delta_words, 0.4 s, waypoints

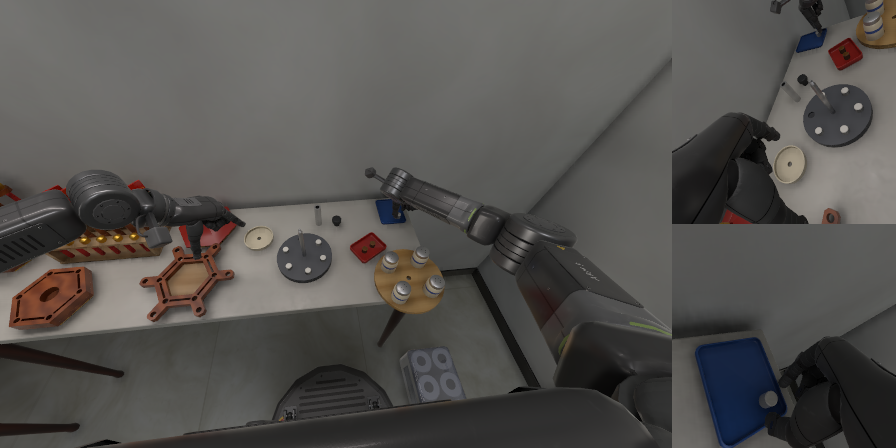R 221 613 555, 0 100 0, 69 0 72, 17, tips 15 24 124, 15 70 126, 7 43 74, -10 40 66, -21 39 60. L -265 450 324, 0 100 0, -65 0 -76, 72, tips 15 12 123, 15 -106 124, 6 -44 75, -10 -40 66, -22 -39 60. Base. Head -6 50. Camera 653, 0 78 63, 100 0 0

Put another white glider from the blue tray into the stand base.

R down 12 away 5 cw 1 open 1t500500500i499500500m500500500r500500500l500500499 L right 0t500500500i500501500m500500500r500500500l500500500 B500500500 E500499
